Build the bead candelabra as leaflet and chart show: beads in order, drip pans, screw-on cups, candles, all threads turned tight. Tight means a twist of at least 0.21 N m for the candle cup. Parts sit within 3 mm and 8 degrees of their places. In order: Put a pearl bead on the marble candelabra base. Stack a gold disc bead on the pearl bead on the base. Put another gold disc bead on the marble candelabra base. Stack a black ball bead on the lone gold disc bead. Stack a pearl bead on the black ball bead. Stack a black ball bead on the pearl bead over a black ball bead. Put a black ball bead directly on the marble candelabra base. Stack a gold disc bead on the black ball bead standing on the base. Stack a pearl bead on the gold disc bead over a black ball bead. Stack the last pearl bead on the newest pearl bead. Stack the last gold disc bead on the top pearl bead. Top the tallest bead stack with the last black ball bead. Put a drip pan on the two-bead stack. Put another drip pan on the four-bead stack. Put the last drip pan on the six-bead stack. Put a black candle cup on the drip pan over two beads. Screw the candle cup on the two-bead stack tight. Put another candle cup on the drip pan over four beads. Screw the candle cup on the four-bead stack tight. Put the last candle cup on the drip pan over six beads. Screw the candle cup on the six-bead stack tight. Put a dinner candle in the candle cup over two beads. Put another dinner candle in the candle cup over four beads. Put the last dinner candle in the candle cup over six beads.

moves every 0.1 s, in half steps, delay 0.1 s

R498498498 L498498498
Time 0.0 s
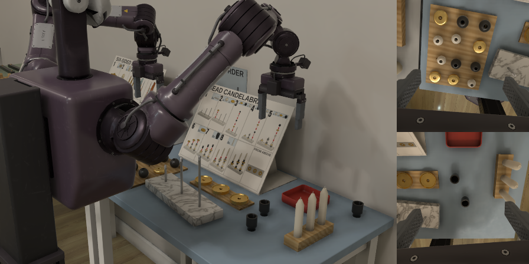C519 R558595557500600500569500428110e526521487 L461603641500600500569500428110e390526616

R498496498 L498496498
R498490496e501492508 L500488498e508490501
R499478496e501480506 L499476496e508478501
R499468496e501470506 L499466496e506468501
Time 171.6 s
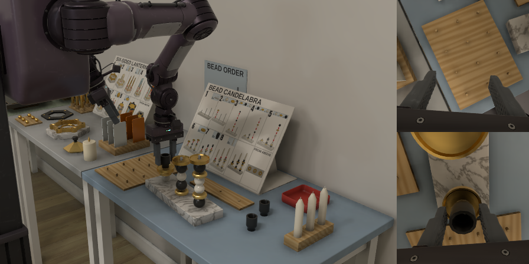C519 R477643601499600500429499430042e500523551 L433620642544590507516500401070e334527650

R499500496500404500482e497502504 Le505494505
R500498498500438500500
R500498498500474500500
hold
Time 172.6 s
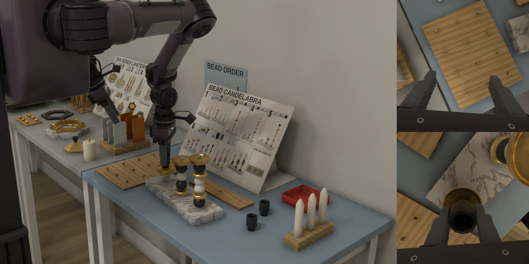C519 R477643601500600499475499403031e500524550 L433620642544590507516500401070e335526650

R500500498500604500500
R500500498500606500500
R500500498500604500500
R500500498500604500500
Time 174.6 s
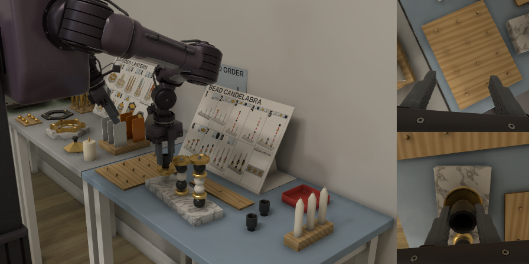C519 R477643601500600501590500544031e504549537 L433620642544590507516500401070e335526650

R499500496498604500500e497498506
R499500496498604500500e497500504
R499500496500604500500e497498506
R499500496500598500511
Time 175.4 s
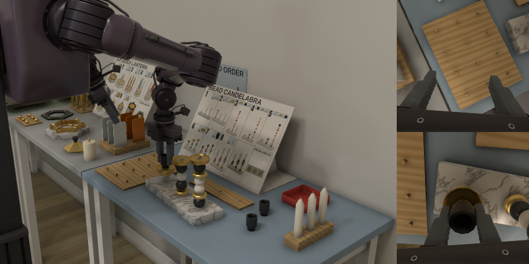C519 R477643601500600499574500432041e503551537 L433620642544590507516500401070e335526650

R500498498
hold
hold
hold
R500498498502456500500
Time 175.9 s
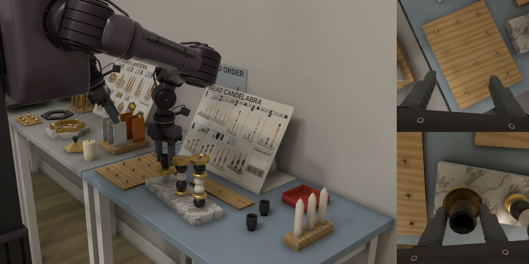C519 R477643601500600499574499433042e503551537 L433620642544590507516500401070e335526650

R500498498502412500500e506472511
R501498496500398500500
R499498496500396500500
R498498498500396500500
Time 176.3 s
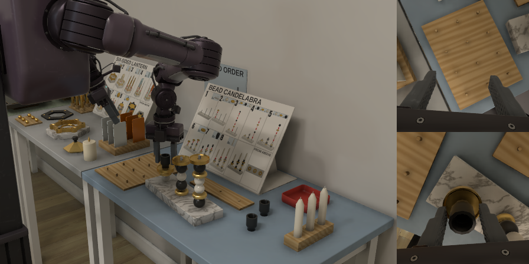C519 R477643601500600500599500490042e505545539 L433620642544590507516500401070e335526650

R498498498500396500500e500470514
R499498496500396502500
R501500496500396502500e498466516
R500500498502398500500
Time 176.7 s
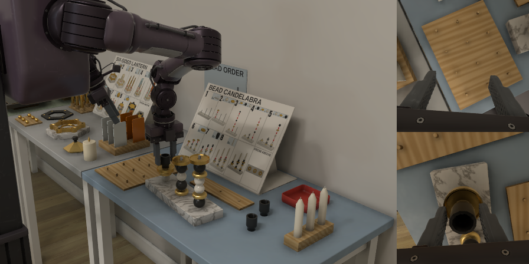C519 R477643601500600500576500565042e505538542 L433620642544590507516500401070e335526650

R498498498502398500500
R500498498500396500500
R500498498500396500500e489466522
R499498496502398500500
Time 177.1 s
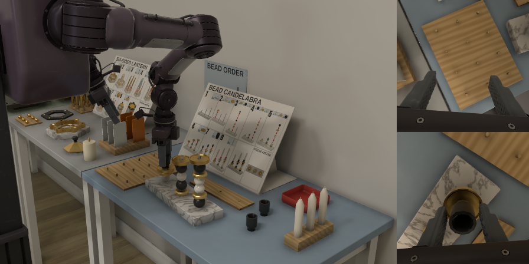C519 R477643601500600500507500600042e503531546 L433620642544590507516500401070e335526650

R499498496502398500500
R499498496500396502500e483468524
R500498498500396502500e486476516
R500498498502396500500e495496507
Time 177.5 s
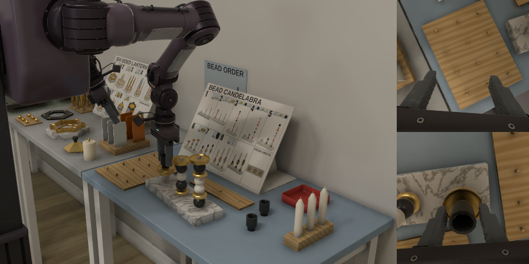C519 R477643601499600500433499574042e501524550 L433620642544590507516500401070e335526650

R499498496502396500500e499502504
R501498496500398500500e495500507
R499500496500398500500e495502505
R499498496500396500500e496502502
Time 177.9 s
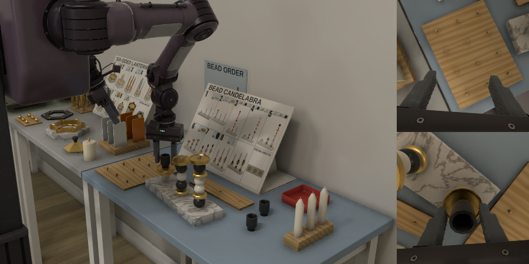C519 R477643601499600500400499504042e500524550 L433620642544590507516500401070e335525650

R499500496500396500500e496504502
R500498498500396502500e497502504
R500498498502396502500e499500504
R500498498502396500500e497500504
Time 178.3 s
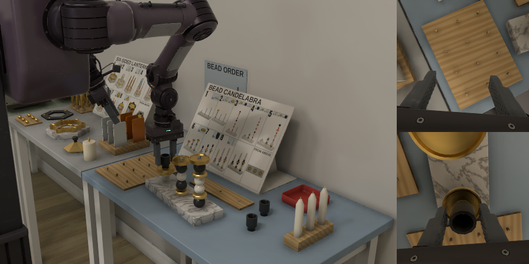C519 R477643601499600499428499431042e500524550 L433620642544590507516500401070e335526650

R499498496500404500482e495500505
R499498496500438500500
R500498498500474500500
hold
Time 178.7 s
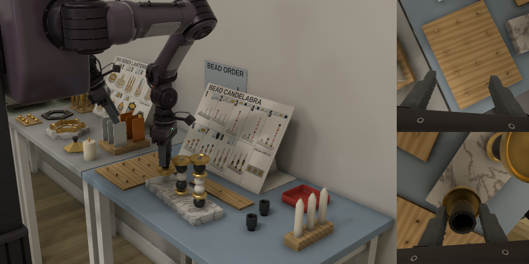C519 R477643601500600499478499403032e500523551 L433620642544590507516500401070e335526650

hold
hold
hold
R500500498500544500490
R500500498500590500500
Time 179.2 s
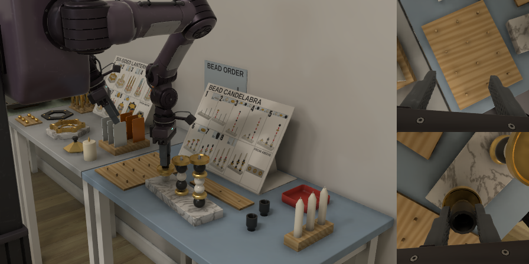C519 R477643601500600499457499410031e500524550 L433620642544590507516500401070e335526650

R500500498500604500500
R500500498500604500500
R500500498500604500500
R500500498500604500500
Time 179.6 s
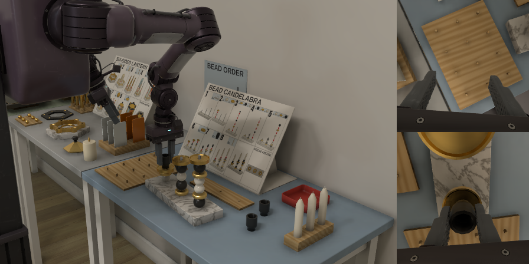C519 R477643601499600499409499459031e503532546 L433620642544590507516500401070e335526650

R500500498500604500500
R500500498500604500500
R500500498500604500500
R500500498500604500500
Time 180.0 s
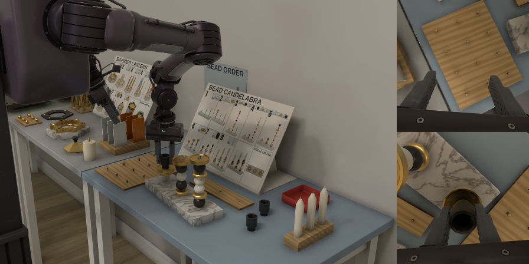C519 R477643601499600500407499538031e505540541 L433620642544590507516500401070e335526650

R500500498500602500500e499526490
R500500498500604500500
R500500498500604500500
R500500498500604500500
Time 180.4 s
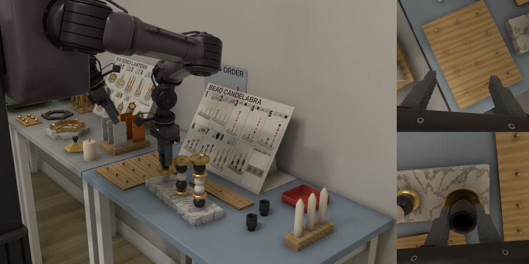C519 R477643601499600500463499593031e505546538 L433620642544590507516500401070e335526650

R500500498500604500500
R500500498500604500500e496512499
R500500498500602500500e496504502
R500500498500602500500e496502502
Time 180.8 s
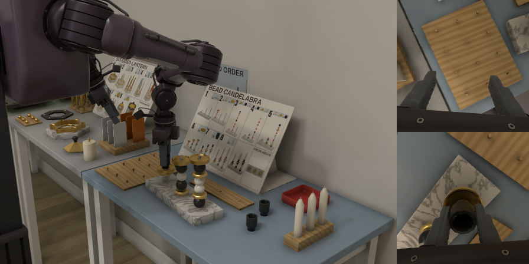C519 R477643601500600501540499591031e504550537 L433620642544590507516500401070e335526650

R500500498500604500500e496502502
R500500498500604500500e499498504
R500500498500604500500e497498506
R499500496500604500500e497498506
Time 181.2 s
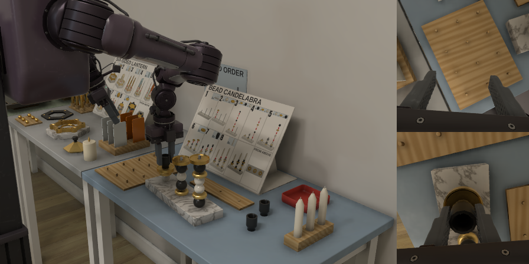C519 R477643601500600501594499534031e504550537 L433620642544590507516500401070e335526650

R499500496500604500500e497498506
R499500496500604500500e497502504
R499500496498602500500e497498506
R499500496498596500511
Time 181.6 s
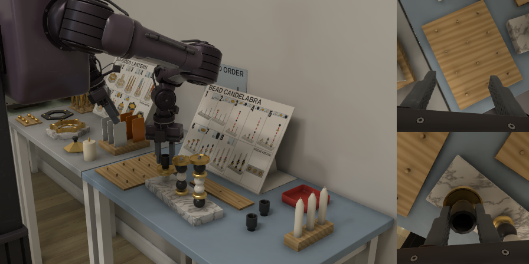C519 R477644601501600500590500457031e504549538 L433620642544590507516500401070e335526650

R499500496500562500500e496506502
R499500496500526500500
R500498498500508500500
hold
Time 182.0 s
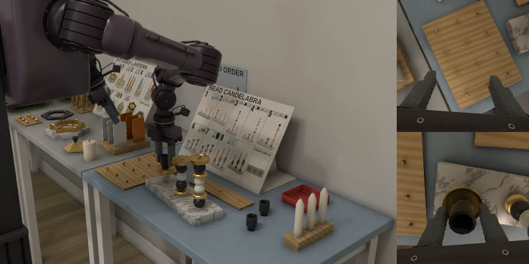C519 R477644601500600500573500432042e504550537 L433620642544590507516500401070e335526650

hold
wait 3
R499500496500456500500
R499500496500410500500
R500498498500398500500
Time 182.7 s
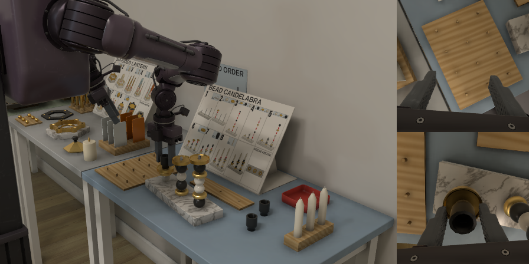C519 R477644601500600500587499451042e504548538 L433620642544590507516500401070e335526650

R500496498500398500500e502468516
R500498498500396502500
R500498498500396502500
R499498496502396500500e498468516
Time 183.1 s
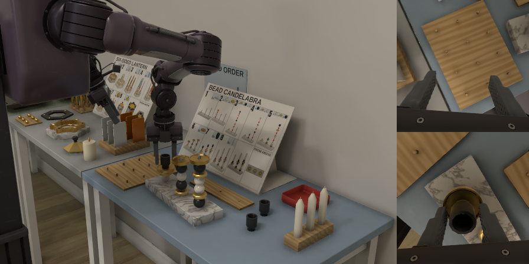C519 R477644601500600500596500529042e505542541 L433620642544590507516500401070e335526650

R499498496502396500500
R499498496500398500500
R500498498500398500500
R500498498502396500500e492464519
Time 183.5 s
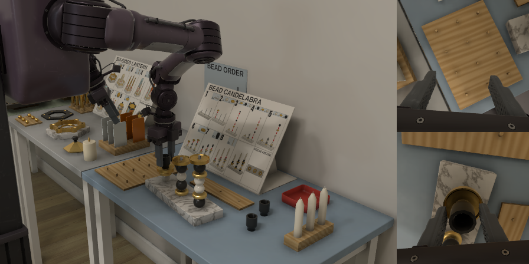C519 R477644601500600500546500589042e504535544 L433620642544590507516500401070e335526650

R500498498502396500500
R499498496500396500500
R499500496500398500500
R500498498500398502500e483468522
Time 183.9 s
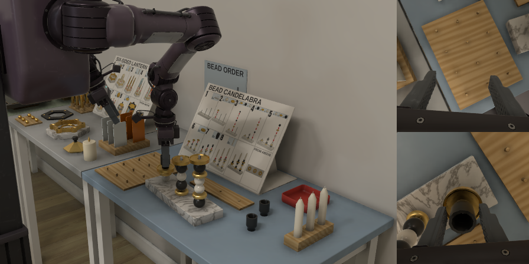C519 R477644601500600500468500595042e502527548 L433620642544590507516500401070e335526650

R500498498500396502500e488480514
R499498496502396500500e497500506
R499500494502398500500e500506502
R499498496500396500500e495500505
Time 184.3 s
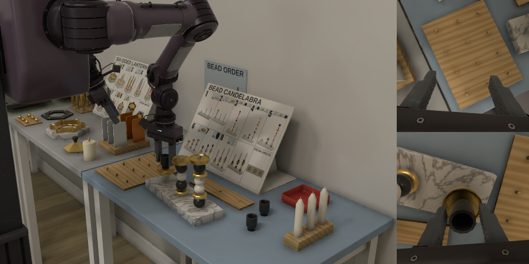C519 R476644601499600500410499543042e501525550 L433620642544590507516500401070e335526650

R499498496500396500500e495500505
R500498498500396500500e496504502
R500500498500398502500e496504502
R500498498500396502500e497502504
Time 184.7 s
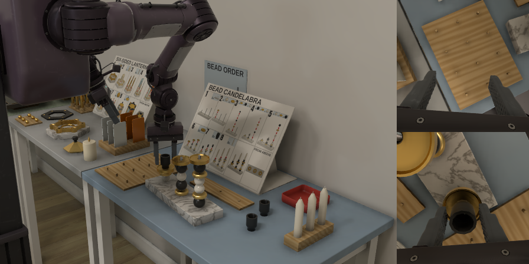C519 R477644601499600499406499465042e500525550 L433620642544590507516500401070e335526650

R501498496502396500500e497498506
R499500496502396500500e497500504
R500498498500404500482e496500502 Le504498501
R499498496500438500500
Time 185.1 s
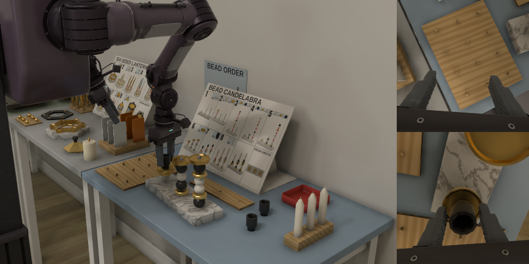C519 R477644601500600499459499409042e500524551 L433620642544590507516500401070e335526650

R500498498500474500500
hold
hold
hold
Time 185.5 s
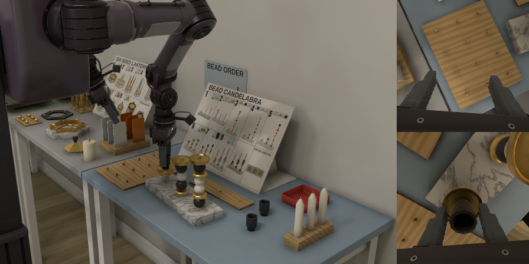C519 R477644601500600499478499402032e499523551 L433620642544590507516500401070e335526650

hold
hold
hold
R499498496500542500490
R500498498500584500500
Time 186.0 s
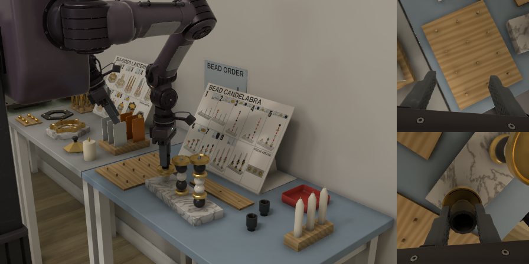C519 R477644601500600499465499406031e500525550 L433620642544590507516500401070e335526650

R500498498500596500500
R500498498500598500500
R500498498500598500500
R500498498500596500500
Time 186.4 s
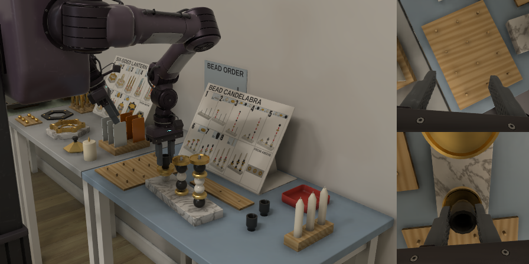C519 R477644601500600499411499455031e503532546 L433620642544590507516500401070e335526650

R500498498500598500500
R500498498500598500500
R500498498500596500500
R500498498500598500500
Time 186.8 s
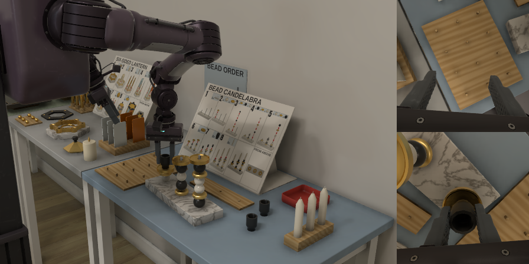C519 R477644601499600500404499529031e504539542 L433620642544590507516500401070e335526650

R500498498500598500500
R500498498500598500500
R500498498500598500500
R500498498500596500500
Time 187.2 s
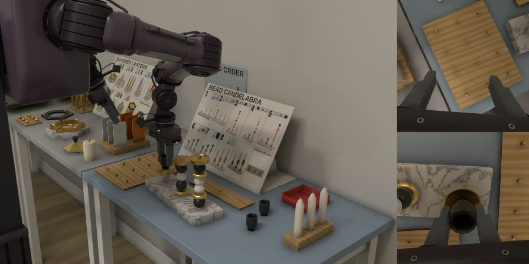C519 R477644601499600500450500587031e504546539 L433620642544590507516500401070e335526650

R500498498500596500500
R500498498500598500500e495520495
R500500498500598500500e498504500
R500500498500598500500
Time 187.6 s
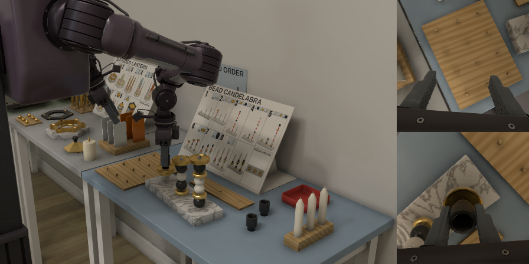C519 R477644601500600501523500597031e504550537 L433620642544590507516500401070e335526650

R500500498500600500500e497500504
R500500498500598500500e499494506
R500500498500588500500e499494506
R500498498502578500500
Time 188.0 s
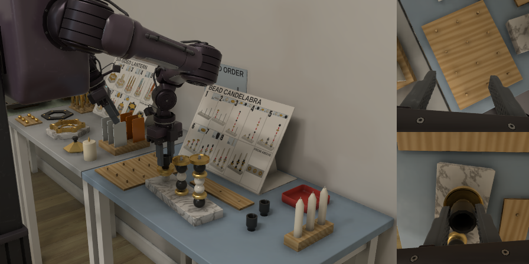C519 R477644601500600500581500559032e504550537 L433620642544590507516500401070e335526650

R500498498500572500500e499500504
R500498498500570500500e499492508
R500498498500570500500
R499498496500566500500e499496504
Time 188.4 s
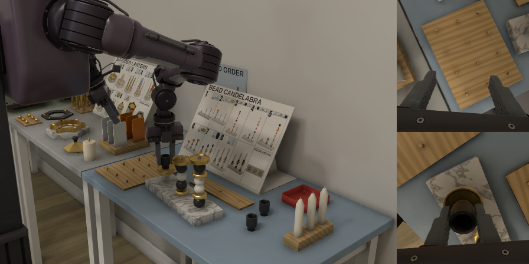C519 R477644602500600500600500509032e504550537 L433620642544590507516500401070e335526650

R501500494500542500500
hold
hold
hold
